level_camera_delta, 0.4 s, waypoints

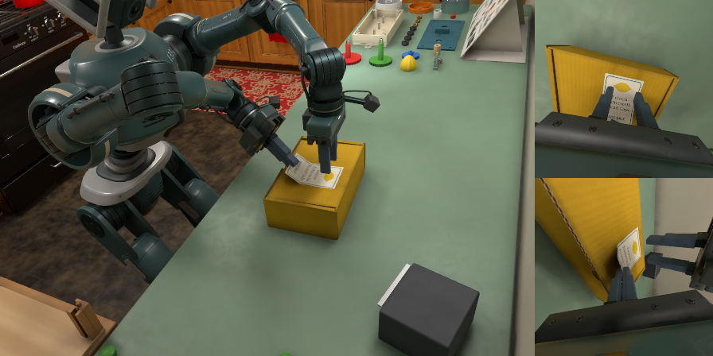R -18 571 797, 62 57 -54, 55 -81 -21, 0. L 59 553 761, 0 100 -1, -38 -1 -93, 36. Base. Camera 675, -8 61 79, 99 12 0

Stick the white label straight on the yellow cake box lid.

R500500500500500500501 L500531498500499500500 B500500500
